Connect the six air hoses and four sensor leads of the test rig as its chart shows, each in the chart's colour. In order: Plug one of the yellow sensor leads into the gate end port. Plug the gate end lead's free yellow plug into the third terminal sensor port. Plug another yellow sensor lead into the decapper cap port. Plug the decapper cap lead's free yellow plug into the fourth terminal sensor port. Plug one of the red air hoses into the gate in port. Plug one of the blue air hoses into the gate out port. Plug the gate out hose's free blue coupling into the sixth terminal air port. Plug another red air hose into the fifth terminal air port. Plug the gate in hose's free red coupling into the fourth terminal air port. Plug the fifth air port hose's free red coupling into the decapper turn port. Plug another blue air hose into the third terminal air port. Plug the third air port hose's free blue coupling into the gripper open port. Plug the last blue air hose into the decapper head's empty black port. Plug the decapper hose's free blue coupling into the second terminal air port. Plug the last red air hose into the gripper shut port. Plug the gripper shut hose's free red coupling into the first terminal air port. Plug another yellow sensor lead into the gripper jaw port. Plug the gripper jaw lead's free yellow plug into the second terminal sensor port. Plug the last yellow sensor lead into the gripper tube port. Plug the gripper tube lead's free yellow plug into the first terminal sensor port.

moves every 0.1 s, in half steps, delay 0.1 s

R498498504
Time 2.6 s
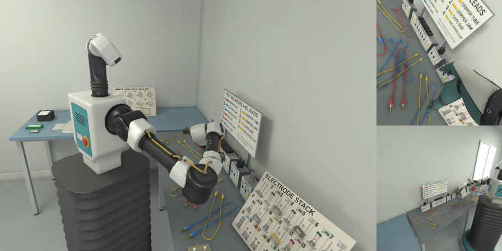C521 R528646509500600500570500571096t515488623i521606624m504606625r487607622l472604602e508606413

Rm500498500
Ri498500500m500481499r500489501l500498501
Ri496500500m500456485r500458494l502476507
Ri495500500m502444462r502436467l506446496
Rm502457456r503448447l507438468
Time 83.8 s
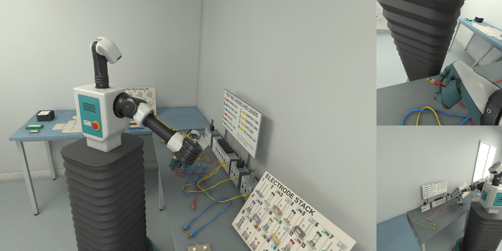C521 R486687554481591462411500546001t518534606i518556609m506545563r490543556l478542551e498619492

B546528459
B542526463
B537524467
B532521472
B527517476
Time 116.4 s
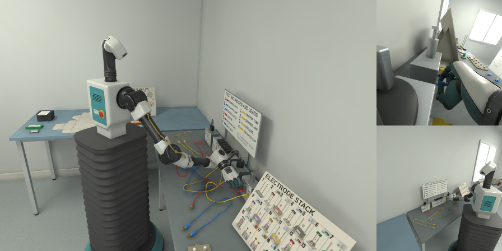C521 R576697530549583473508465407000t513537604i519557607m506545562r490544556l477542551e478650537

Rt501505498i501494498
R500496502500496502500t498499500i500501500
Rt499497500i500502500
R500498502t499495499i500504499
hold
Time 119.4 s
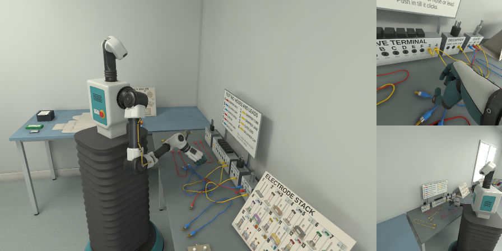C521 R521696596520591537589499455012t517528606i518566608m506544574r490540566l478539560e433663532

R493526524502492502500
R497516516
R498508508500498500500
hold
hold
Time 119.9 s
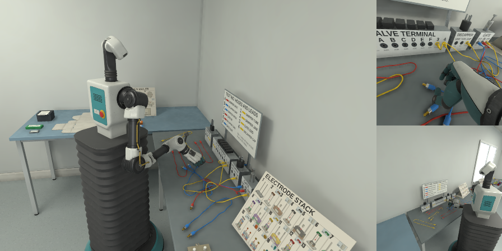C521 R520699599518591538591500458012t517528606i518566608m506544574r490540566l478539560e430664535

hold
R500506508
R503514516500498500500
R503526522500496502500
R503530522
R503532516500498500500
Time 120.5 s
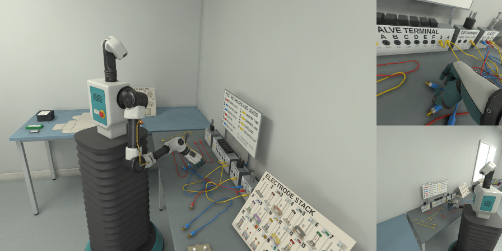C521 R520704602517591539591501459012t517528606i518566608m506544574r490540566l478539560e430665539

R502530510
R500524504
R498518502
R498510500
R500506500t500505500i500495500
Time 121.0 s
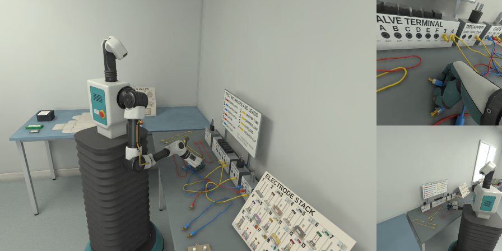C521 R521709603517590539591500460012t517528606i518566608m506544574r490540566l478539560e429665540

R500506500
hold
Ri501495500
hold
Rt499502501i500496501
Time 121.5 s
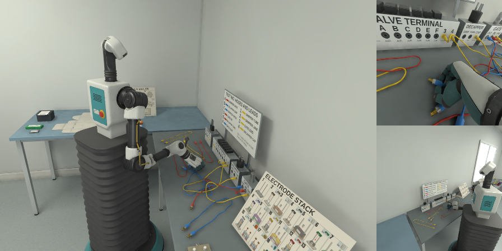C521 R521709603517590539591500460004t518532606i519559607m506544574r490540566l478539560e430665540

Rt499503501i500496501
Rt500502499i500497499
Rt501510494i502489493m500500497r500501498l501501498
Rt502518489i504483488r500500497
Rt502520489i504482488m500500497l501501497
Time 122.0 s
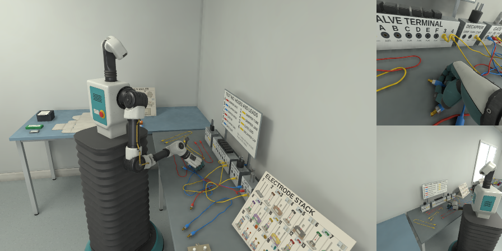C521 R521709603517590539591500460001t518535605i519557606m506544572r490541564l479539558e430665540

Rt502521488i504481488m500500497r500500497
Rm500500497r500500497l501500498
R498504502m500500497l500500498
Rt502520488m500500497r500500497l500500498
hold
Rm500500497r500501497l500501498
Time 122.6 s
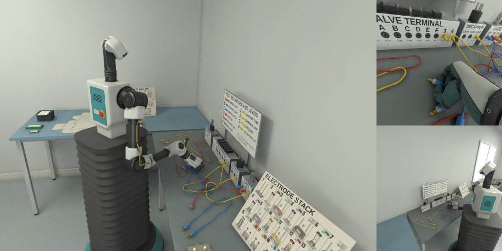C521 R521709603517590539591500460000t518536605i519557606m506544566r490540559l479540554e430665540

hold
Rm500500497r500501498l500501498
R498498502
R498490502
R498482502m500501499r499501499l500501499
R500474502t501516491i503484490m500501499
R500464500t501512493i502487493m500501498r500501498l500501498
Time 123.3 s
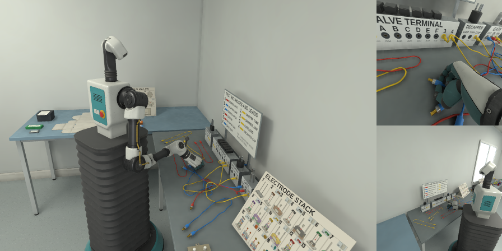C521 R521707603517591539591500459000t518536605i519557607m506544563r490542557l478542552e430665540

R504452498t501508496i502491496m500501498r500501498
R511438486496510492500m500501499
R523432471492522486500r500501500
R538442453487532478500
R550456438485536477500t501511494i500488493m500499501l500500501
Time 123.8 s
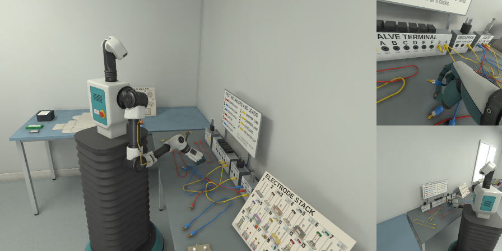C521 R524695598525591534587494452002t518535606i521557608m506546561r490543555l478542550e433665539

R556472430483538477500t502514493i501486492
R556478430483538479500t502516491i501485490
R548482440483532483500t503518489i502483489
R542484448483528485500t503520488i504482488
R533486459486522489500t502519488
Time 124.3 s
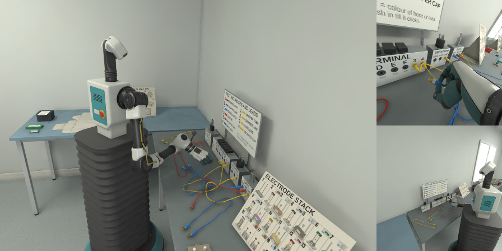C521 R538689582547587512567473431001t518535606i519556607m506545562r490543556l478542551e443663536

R525488469490518492500t501515492i503486492m500501499l501500499
R513490482494512494500t501510495i502490495r499501499
R508494492t501509496i502491496
Ri502491495
Rm500500501l500500501
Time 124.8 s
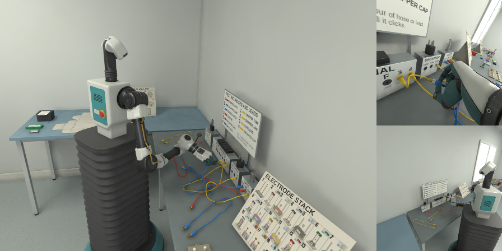C521 R543687575553585501558465426002t518535606i519557608m506546561r489544555l478542550e447663536

hold
Rr500500501
hold
B502502500
B507508501
B514518501
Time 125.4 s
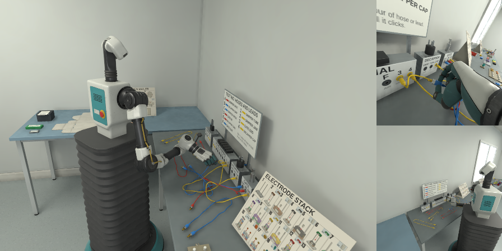C521 R542687576553585501558465426002t518535606i519557608m506546562r490544556l478542551e447663538

B522528502
B529536502
B534543503
B538549503
B541553504
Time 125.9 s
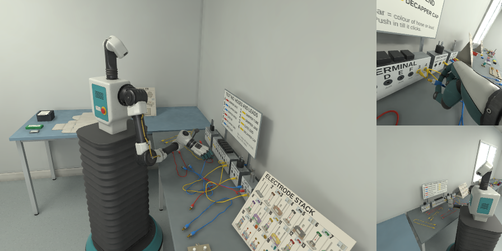C521 R537687602553585501559465427002t518535606i519557608m506546562r490544556l478542551e442663563

B543554503
B543553503
B541551503
B537547504
B533542503
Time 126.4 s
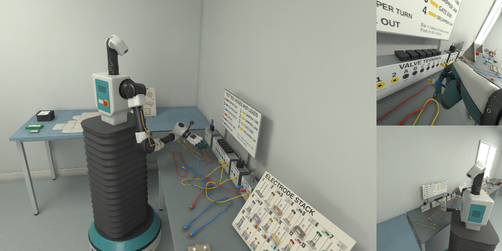C521 R531687635553585502559465428002t518535606i519557608m506546562r490544556l478542551e435663596

B527534502
B520525502
B513516501
hold
hold
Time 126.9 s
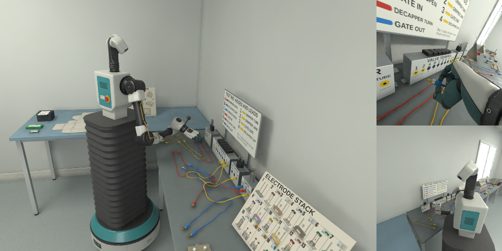C521 R527687654553585502560464428002t518535606i519557608m506546562r490544556l478542551e433663611

hold
B501501500
hold
hold
R500496498
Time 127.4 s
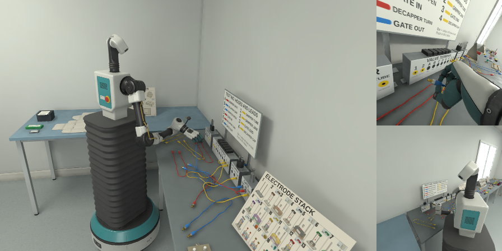C521 R527687653553585502560465428002t518535606i519557608m506546562r490544556l478542551e432663612

R505496480500502500500
R510494456500508500500
R516492435500514500500
R519490419500522498500
R521492407500526498500
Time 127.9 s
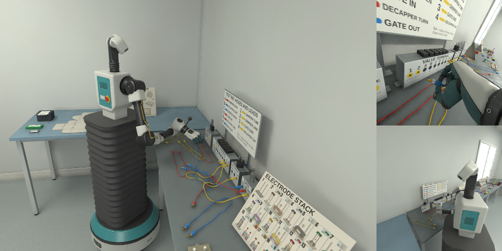C521 R530686642553585498554465423002t518535606i519557608m506546562r490544556l478542551e438658602

R524494397500530498500t501511494i501489493
R526498391500532498500t501510495i501490494
R526502389500532498500t502512494i503488493
R526508391500532498500t502514492i503486491
R532516399500532500500t502516491i504485490
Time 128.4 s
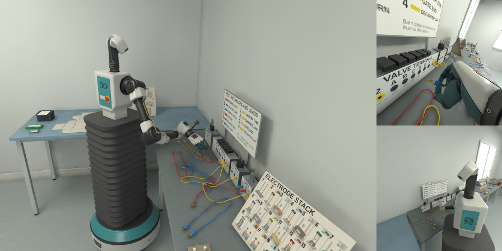C521 R535687618553584487534465413001t519535606i518557608m506546562r490544556l478542551e450642586

R541528408500532500500t502519489i504483488
R548532434500528498500t502520487i504481486
R553534464500524498500t502521487
R548526492500516500500
R540520505500510500500t502520488i504481486
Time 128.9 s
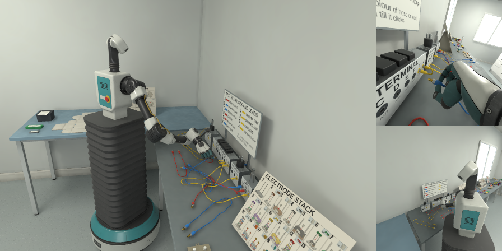C521 R547695600549584475512465407001t519535605i519557607m506546562r490544556l478542551e456644592

R528512509498506500500
R518508507t502515491i503485490r500500499
R510502506t501511494i502488493m500500499r500500498l500500499
Rt501508496i502491495r500500499
R502498502
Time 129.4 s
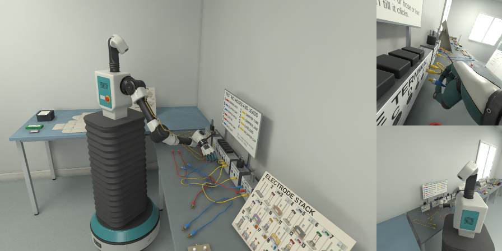C521 R552697601548583473509464407001t519535606i521557607m506546562r490543555l477542550e458647600

Rl501500500
hold
hold
R500496496500504498500
R504498492500506496500m500499501r500500501l500499501
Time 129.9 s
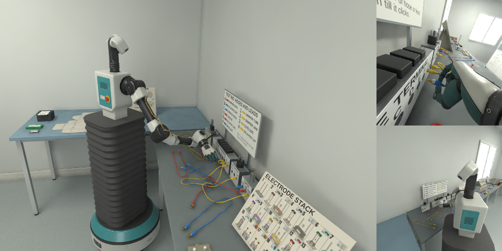C521 R552697601548583473509464407002t519534606i520557607m506546561r490544555l478542550e458648600

R506498494
R508498498t500511495i501490495
R510496504
R512498504
R510498504
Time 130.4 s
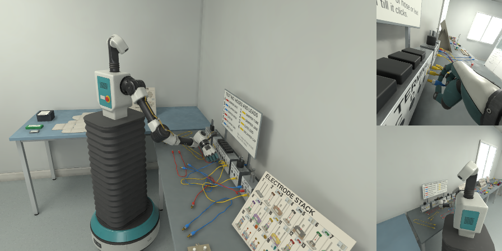C521 R554697600549583472506464407001t517535606i521557608m506545562r490543556l478542551e459648603

R510496504
R508492504
R510490504
R512488506500502498500
R516488507502504498500t503513494i500487493
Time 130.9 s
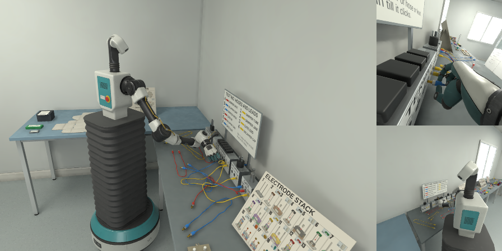C521 R557697600549583472506464407001t516535606i521557608m506545562r490543556l478542551e461648605

R518492511502506498500t504515492i500485491
R520494511500506498500t504517490i502483489
R522494511500508496500t505519489i504481488
R522494511500508496500t506521487i505480486
R520492513t507521487i505479486
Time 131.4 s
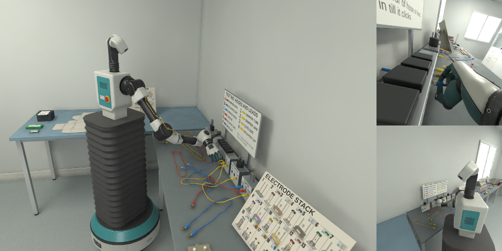C521 R559697601548582469500465406000t513536605i519557607m506545562r490543556l478542551e464649611

Rt507521487
R516494511
R514496509
hold
R514494507
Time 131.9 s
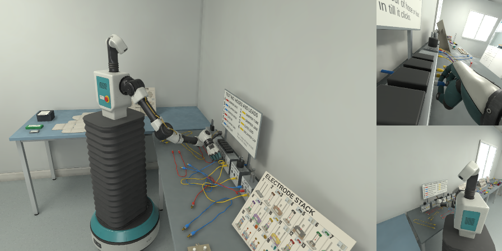C521 R560697601548582468498465406000t512537604i519557607m506545562r490543556l478542551e464649613

hold
hold
hold
R516492507
R518490507
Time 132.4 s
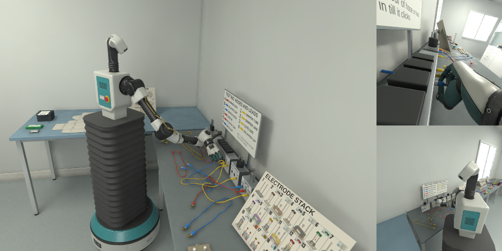C521 R560697601548582468498465406000t512537604i519557607m506545562r490543556l478542551e464649613

R518490509500496500500
R518490511
R516492513
hold
hold
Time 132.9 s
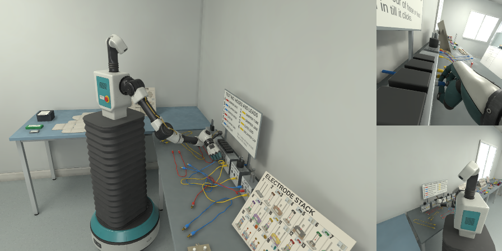C521 R560696601548582469499465407000t510537604i518557608m506545562r490543556l478542551e465649613

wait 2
R518492511502502498500
R520492513502504496500
R518492513502504496500
R519494515
R518496511
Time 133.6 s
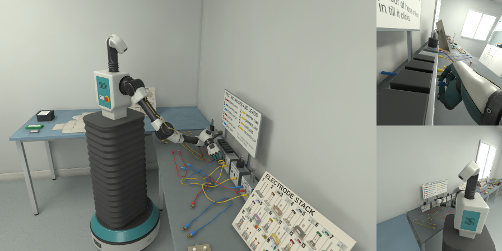C521 R561696601549581468495465406000t510538604i518557608m506545562r490543556l478542551e465649615

R518496511500498500500
hold
R512494510
hold
hold
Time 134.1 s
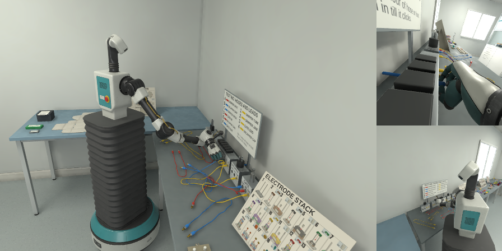C521 R562696601549581467495465406000t510538604i518557608m506545562r490543556l478542551e466649615

R508494506500492502500
R502496502498484504500
R496496500498482506500
R492496498498488504500t507515492i504483490
R494498500500494504500t501506497i501494497
R498498500t498500499i500501500
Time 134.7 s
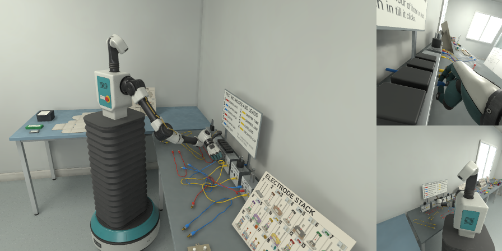C521 R561696601549582471505464407000t512536605i518557608m506545562r490543556l478542551e463648608

R500498502t498497500i500503500
R500498500t499495500i500504499
Rt503493502i499506499m500499505r500498503l501499504
R498496500t505494502m500499506r500499503l501499503
R496490504t505498501i499503500m500500506r500499505l501498506
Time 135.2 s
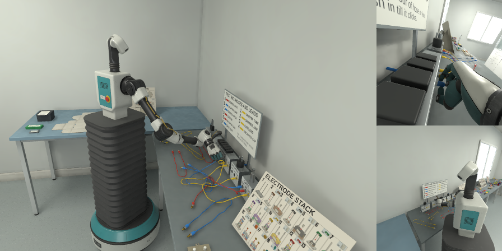C521 R561696601548583472506465407008t512530606i518563607m506544565r490542558l478541553e463648608

R494486506t504501500m500500506r500499503l500500503
R492478508i500499501m500500506r500497504l500500503
R490472510t501495500i499505500r500499504l500500502
R480468513500496500500r500499503
R471470517502494500500r500500502
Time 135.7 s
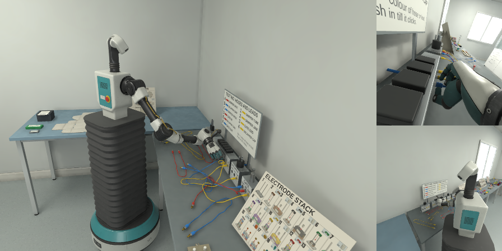C521 R560693603549583472506465407013t517527606i517567608m506544573r490540564l478540558e463647605

R457470534504486500500r500500502l501500501
R452470556508476502500
R451478584510468504500
R460484603512462506500l500499501
R466492615512460506500
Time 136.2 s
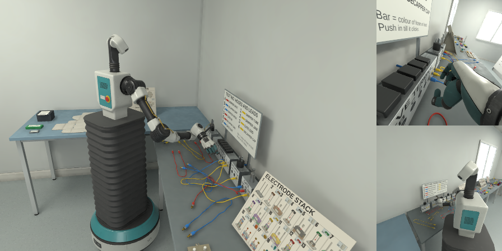C521 R550687615551585485523470407017t517524606i517570607m506544574r490540566l479540559e457646596

R470496619512460508500
R470500619512460508500
R470500619512458508500
R470500617510458508500
R470500619510460510500
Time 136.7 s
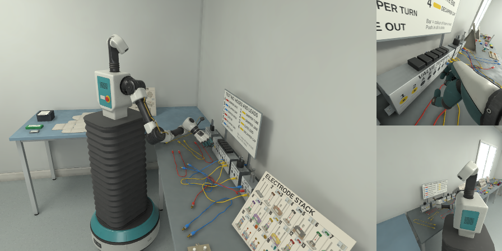C521 R543687644547588510554481418017t517524606i517570607m506544574r490540566l478539560e449654604

R470504619510460510500
R470508619510460512500
R472514615508458512500
R474520609506460512500
R475526599506464510500
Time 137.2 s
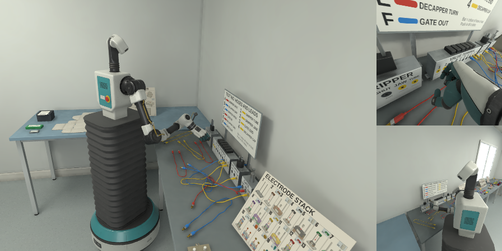C521 R535690673531590530579492440017t517524606i517570607m506544574r490540566l478539560e443662619

R479528585504470508500
R482530565504476506500
R488530546502484506500
R491526528502492504500
R495516516500496502500
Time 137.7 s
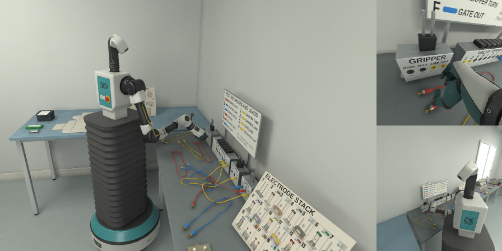C521 R531698691518591538591500458017t517524606i517570607m506544574r490540566l478539560e439665630

R496508508500498500500
hold
hold
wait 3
R498498498
hold
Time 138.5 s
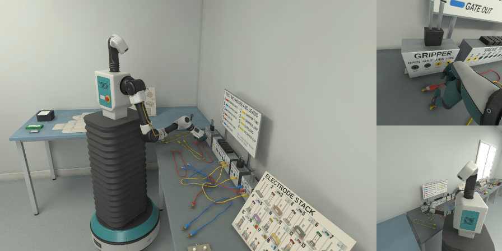C521 R531699692518591538591500459017t517524606i517570607m506544574r490540566l478539560e439665630

hold
hold
R500506512
R505516522
R503528524502502498500
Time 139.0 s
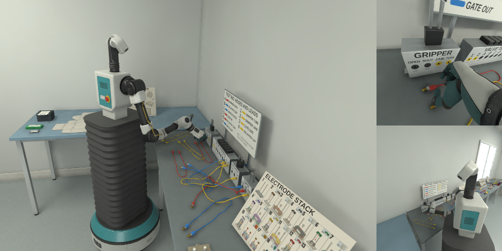C521 R531701693518591539591500459017t517524606i517570607m506544574r490540566l478539560e439665632

R503534518502504498500
R498534510
R500528504498500502500
R500518500
Rt501505500i501495500
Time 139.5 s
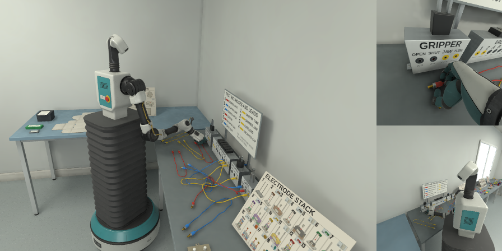C521 R532709696518591538591500457017t517524606i517570607m506544574r490540566l478539560e438665636

R500502500
R498502500
R498502500i500495500
hold
Rt499502500i500496500
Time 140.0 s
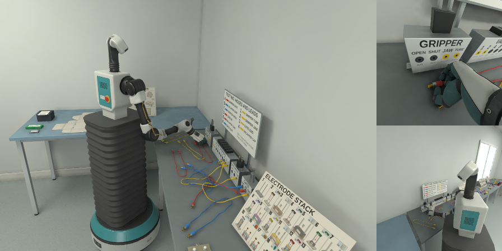C521 R532709696518591538591500458009t518529606i518563607m506544574r490540566l478539560e438665636

Rt499503500i500501500
Rt499499500i500499500
Rt500507497i501491496m500500499r500500498l501501498
Rt501515493i503484492m500500497r500500497
R498502500t502521489i504480488l501500497
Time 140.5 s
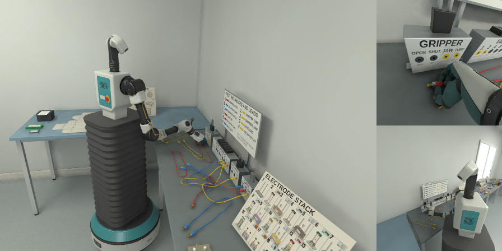C521 R532709696518591538591500457003t518533605i519558605m506544573r490540564l479540558e438665636

Rt503520490i504483490m500500497r500500497l501500497
Rt502519490i504483490m500500497r500500497
R498492502i504482490m500500497r500500497l501500498
R498486502t501519489i504481489m500500497r500500497l500500498
R498478502t501518489i504482489m500500497l500500498
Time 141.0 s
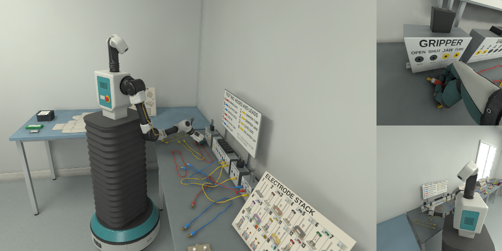C521 R532708696518591538591500458000t519536606i519558607m507544567r490540560l479539554e438665636

R500472500t500513492i503485492m500500497r500501497l500500498
R498458500t500509495i502489495m500500497r500501497l500501498
R498446498t500507496i502491496m500500497l500501498
R500436490r500501498
R499436478m500501498l500501499
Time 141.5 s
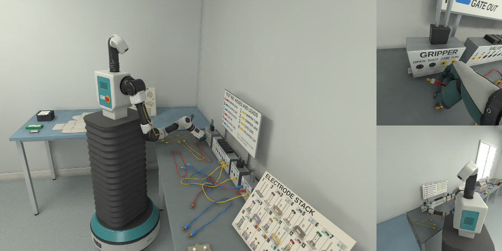C521 R532697694518591538590500457001t519535606i519558608m507544563r490541556l478541551e439665634

R499448468
R499462464t500509495r499502500l500501499
R499478474
R500488486
R500494496
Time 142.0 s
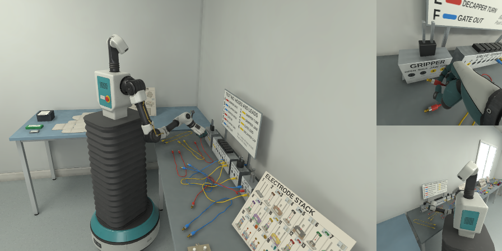C521 R532691688518591538591500458001t519535606i519558608m507545562r490543556l478542551e442663626

hold
hold
hold
R498494488500502498500
R499490472500504498500
R500486448498514496500
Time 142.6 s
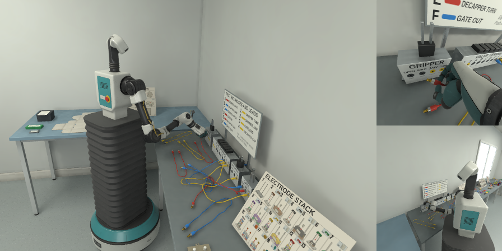C521 R532690686519591538590499456001t519535606i519558608m507545562r490543556l478542551e443663623

R501482428498524492500
R503482408496534488500
R502482396496540488500
R504486390494542488500t501510495i501489493
R504490386492544488500t502512494i502487492
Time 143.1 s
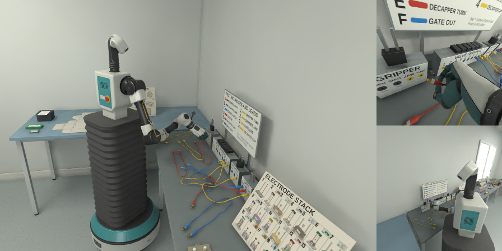C521 R534687664535589528575491434001t519535606i519558608m507545562r490543556l478542551e444658608

R504494382490546488500t502514493i503486491
R504496384490546488500t502516491i504484490
R506500384490546488500t501518489i504483488
R506504386488546490500t502520488i505481487
R506510386488546492500t501519489i504483488r500501499
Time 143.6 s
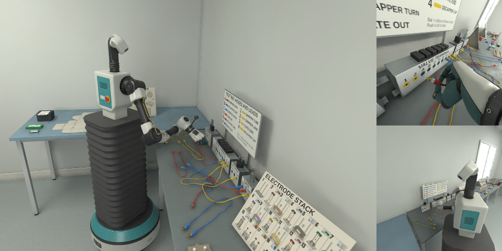C521 R535686637549587507547480414001t520535605i519557607m507545562r490543556l478542551e448649593

R508514388486544493500i504482488
R516522393486544493500i504483488
R525530407486542495500t501515492i503486491
R538534435488538496500t501517490i504484489
R545534460490530498500t501519489i504482488
